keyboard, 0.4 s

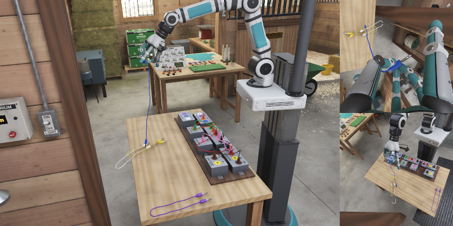R -149 310 1346, -60 80 -7, -72 -50 48, 10, tips 0 -14 145, 100 -32 140, 8 10 145, -8 10 145, -100 -32 140. Base. Camera 891, -2 42 91, 100 5 0

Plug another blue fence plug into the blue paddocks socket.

> z9
